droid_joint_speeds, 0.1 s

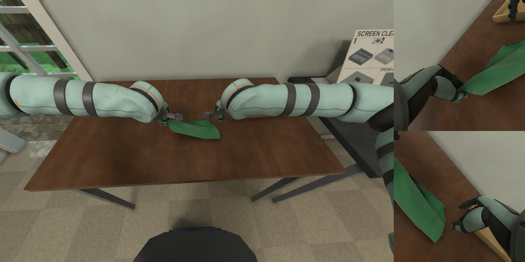R joints 96 57 -76 118 83 -94 114, 542 -99 83, 0 0 -100, 100 2 0, 19, tips 13 31 105, 18 87 105, 3 38 105. L joints 105 58 -87 118 83 -89 119, 538 101 83, 1 0 -100, -100 -2 -1, 0, tips 13 -31 105, 18 -44 106, 3 -43 106. Torso joints 152. Base. Head -2 38. Camera 208 -3 454, 61 -2 -79, -3 -100 1

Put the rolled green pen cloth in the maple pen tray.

[0.00, 0.00, 0.00, 0.00, 0.00, 0.00, 0.00, 0.78, -0.002, 0.015, 0.001, 0.000, 0.000, 0.000, 0.000, 0.012, 0.001, 0.00, 0.00, 0.00, 0.00, 0.00, 0.00, 0.00, 1.00, 0.000, 0.000, 0.000, 0.000, 0.000, 0.000, 0.000, 0.000, 0.000, 0.000, 0.000, 0.000, 0.00, 0.00, 0.00]
